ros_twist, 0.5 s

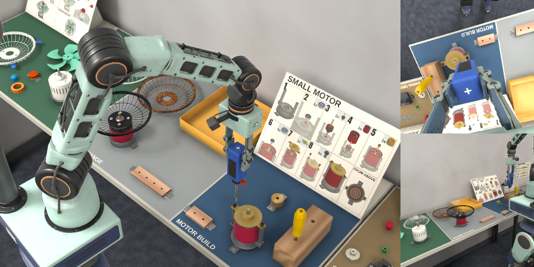R 432 -175 312, -1 0 -100, -11 99 1, 41. Base. Camera -315 -905 1418, 46 55 -70, 76 -65 -1

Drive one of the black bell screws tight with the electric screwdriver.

twist: {linear: {x: -0.002, y: 0.002, z: -0.040}, angular: {x: 0.00, y: 0.00, z: 0.00}}
gripper: {position: 0.032}
cmd_vel: {linear: {x: 0.000, y: 0.000}, angular: {z: 0.000}}
